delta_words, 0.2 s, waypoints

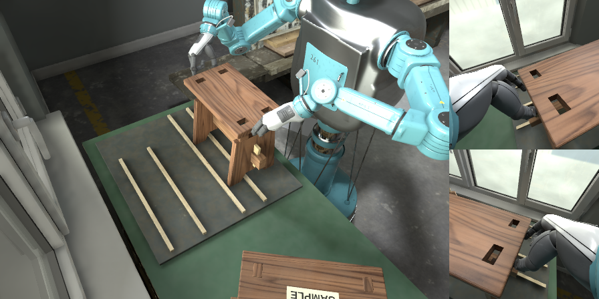R -62 721 1041, 26 87 -42, -85 0 -52, 35, tips 9 14 123, 13 84 125, 7 44 73. L 116 724 769, -27 87 41, 83 0 55, 28, tips 16 -17 124, 15 -77 125, 7 -43 74. Base. Camera 986, 0 73 69, 100 0 0

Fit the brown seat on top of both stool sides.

R right 10 down 12 near 6 tipnear 1 open 1t506498501i502498500m500500499 L left 2 down 7 away 5 cw 1 close 15t513497499i502501500 B500500500
